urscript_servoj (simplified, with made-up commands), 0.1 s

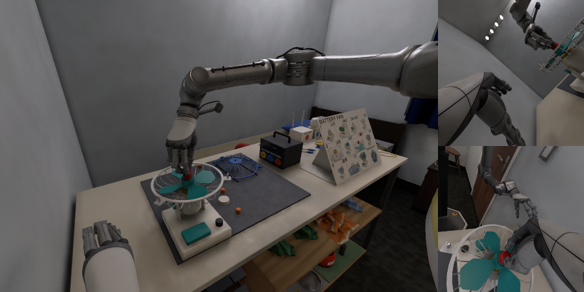R joints 82 40 -76 88 120 -63 -58, 622 -14 216, 1 -1 -100, -39 92 -1, 12, tips 16 37 134, 25 66 136, 6 64 133, -11 44 72. L joints -15 18 -15 125 -14 -18 15, 542 256 157, 81 -3 -59, -56 28 -78, 104, tips 9 10 133, 25 -112 135, 7 -113 135, -11 -113 131. Torso joints 760. Base. Camera 210 315 507, 60 -70 -39, -76 -65 -1
right: servoj([1.4382, 0.6966, -1.3310, 1.5335, 2.0927, -1.0924, -1.0107])
right: rq_move(226)
right: set_thumb([0.016, 0.037, 0.134])
right: set_index([0.025, 0.066, 0.136])
right: set_middle([0.006, 0.064, 0.133])
right: set_ring([-0.011, 0.044, 0.072])
left: servoj([-0.2531, 0.3229, -0.2619, 2.1793, -0.2366, -0.3062, 0.2560])
left: rq_move(0)
left: set_thumb([0.009, 0.010, 0.133])
left: set_index([0.025, -0.112, 0.135])
left: set_middle([0.007, -0.113, 0.135])
left: set_ring([-0.011, -0.113, 0.131])
set_torso([0.760])
set_base([0.000, 0.000, 0.0000])

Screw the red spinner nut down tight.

right: servoj([1.4885, 0.7983, -1.5108, 1.7406, 1.8889, -0.7258, -0.4848])
right: rq_move(221)
right: set_thumb([0.017, 0.036, 0.134])
right: set_index([0.025, 0.065, 0.135])
right: set_middle([0.007, 0.067, 0.137])
right: set_ring([-0.011, 0.044, 0.071])
left: servoj([-0.2481, 0.3243, -0.2619, 2.1780, -0.2355, -0.3120, 0.2571])
set_torso([0.759])
set_base([0.000, 0.000, 0.0002])
